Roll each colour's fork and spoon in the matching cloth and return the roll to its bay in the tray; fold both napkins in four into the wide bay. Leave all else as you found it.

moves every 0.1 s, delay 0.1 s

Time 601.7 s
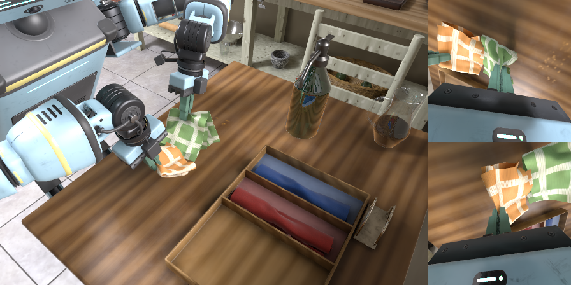C545 R465646377515597518562476575003e397595318 L480641413484596475550529581003e503590503

R499486497499500501500e500491502 L501485499504500498500e501494496
R499487498499500501500 L502486499504500498500e499490491
R499489498 L501488499e498489494
R500490498 L501490499502500499500
R500494499 L500494500
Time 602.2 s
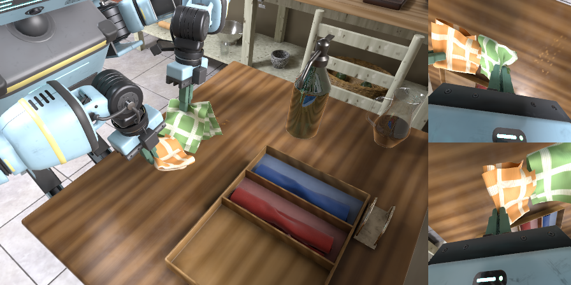C545 R464639375513598517563479575003e397590318 L481633413488597481551523583003e502585499

R500497499 L500497500501500499500
R500499500499500500500
L500499500
R500500500
hold
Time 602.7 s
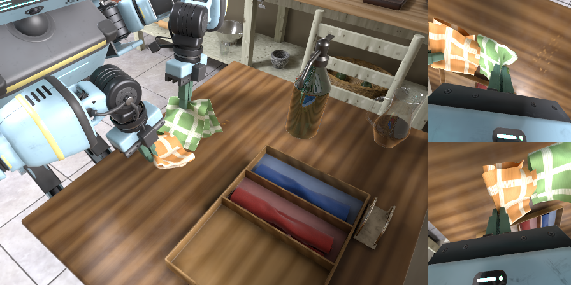C545 R464637375513598516563480575003e397589319 L481631413489598483551520583003e502583498

hold
hold
R500500500500501500500 L501500499500501500500
R499500500501503500500 L502500498500503500500
R499499501501505500500 L504500497500505499500
R498499501500506500500 L506500496501506498500
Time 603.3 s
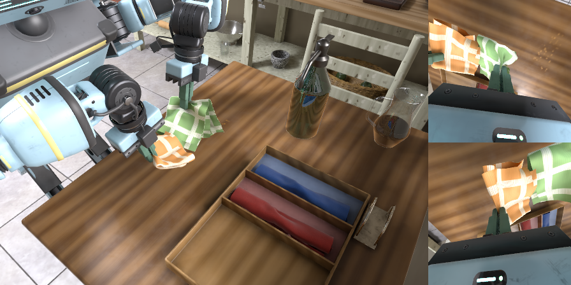C545 R464637375514598516565479573003e396589318 L482631412489598483554520582003e502583497

R497499502500509499500 L509499495501508498500
R497499502500511499500 L510499494501511497500
R497498502501511499500 L511499493501512497500
R497498502501512499500 L511499492501512497500
R497498502500512499500 L511498492501512497500
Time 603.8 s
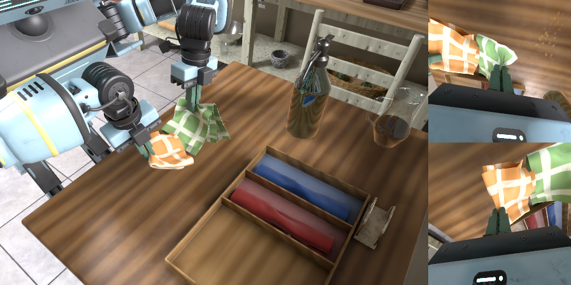C545 R463636376518597514577478560003e395588318 L487630409491599487569516571003e503583493

R497498503500512499500 L510499492501512497500
R498498504501512499500e499492502 L510499492501512497500
R498498504501512499500 L510499491501512497500
R498498504500512499500 L510499491501512496500
R498499504500512499500 L510499491501512496500
